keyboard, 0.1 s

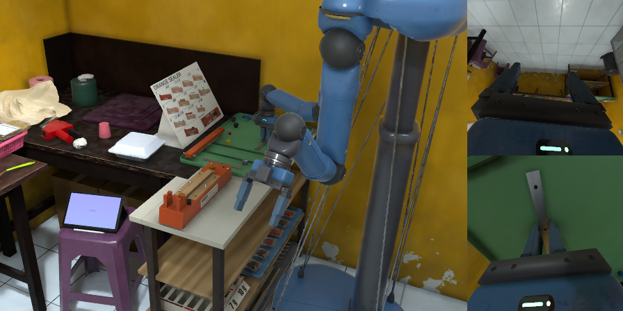R 162 916 1984, 0 100 0, -85 0 52, 18. L 67 654 994, -35 83 -44, 78 0 -62, 94. Base. Camera 932, 1 45 89, 100 -2 0

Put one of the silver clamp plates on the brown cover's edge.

R> a1 r5 s1 x5
